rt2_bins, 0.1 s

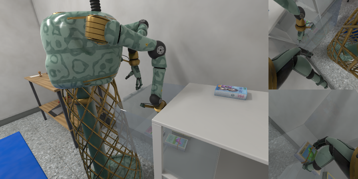R 331 -89 17, 0 0 -100, 71 71 0, 53, tips 12 6 104, 18 71 105, 3 72 105. L 186 62 208, -40 41 -82, -58 58 57, 81, tips 13 10 103, 18 -89 104, 3 -89 105. Camera 139 -664 446, 7 93 -36, 99 -11 -9

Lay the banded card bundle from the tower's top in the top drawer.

0 128 128 128 128 128 128 79 127 114 129 128 137 128 128 135 128 128 128 128 128 128 128 0 128 128 128 128 128 128 128 128 128
